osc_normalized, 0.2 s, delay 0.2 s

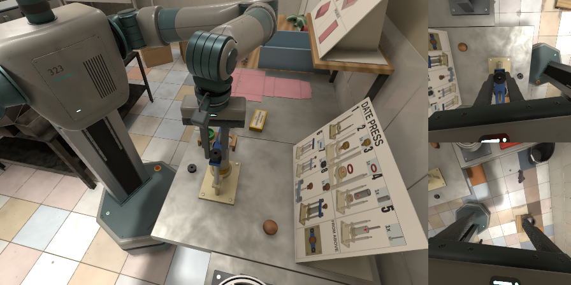R 468 -393 1242, 0 0 -100, 0 -100 0, 128. L 560 58 1047, 0 0 -100, -85 -52 0, 31. Base. Camera 774 -206 1473, -42 51 -75, 80 61 -3

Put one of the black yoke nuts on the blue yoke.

[0.000, 0.000, 0.000, 0.000, 0.000, 0.000, -1.00, 0.001, 0.000, 0.000, 0.000, 0.011, 0.136, 0.29, 0.000, 0.000, 0.000]
